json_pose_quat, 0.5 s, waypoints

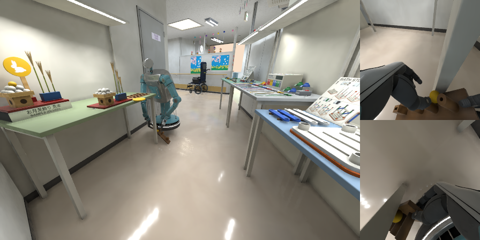R 331 85 230, -35 78 -52, 12 -51 -85, 7, tips 14 32 125, 19 53 126, 4 55 125. L 303 196 255, 33 -49 -81, -64 -74 19, 26, tips 15 -18 124, 15 -75 125, 6 -43 74. Base. Camera 1389 1541 1036, -70 -62 -37, -66 75 -1
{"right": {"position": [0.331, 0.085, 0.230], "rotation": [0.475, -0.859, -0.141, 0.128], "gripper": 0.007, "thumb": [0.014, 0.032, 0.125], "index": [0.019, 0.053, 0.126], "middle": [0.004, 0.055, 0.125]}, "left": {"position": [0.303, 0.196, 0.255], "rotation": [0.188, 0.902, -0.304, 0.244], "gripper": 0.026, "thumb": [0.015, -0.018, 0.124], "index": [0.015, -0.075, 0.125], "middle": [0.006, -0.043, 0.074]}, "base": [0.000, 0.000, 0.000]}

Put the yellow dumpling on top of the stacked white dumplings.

{"right": {"position": [0.331, 0.085, 0.231], "rotation": [0.479, -0.857, -0.141, 0.129], "gripper": 0.000, "thumb": [0.019, 0.067, 0.109], "index": [0.019, 0.032, 0.116], "middle": [0.005, 0.044, 0.121]}, "left": {"position": [0.322, 0.163, 0.205], "rotation": [0.201, 0.890, -0.343, 0.224], "middle": [0.006, -0.044, 0.074]}}
